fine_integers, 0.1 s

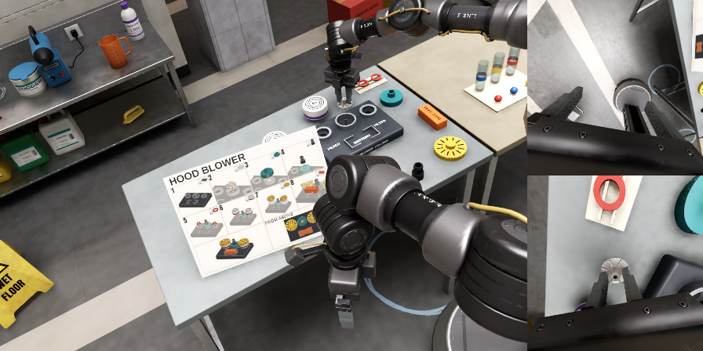R 616 -546 26, 0 0 -100, -94 34 0, 26. L 480 365 318, 0 0 -100, 0 -100 0, 110. Base. Camera 390 792 1100, 29 -64 -71, -96 -22 -19
61558,-54552,2576,18019,-25735,-39,2616,48029,36527,31845,31415,4,-2,11000,0,0,0

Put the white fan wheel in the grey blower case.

61542,-54543,2576,18040,-25729,-19,50,48016,36522,31849,31414,5,4,11000,1,0,-1
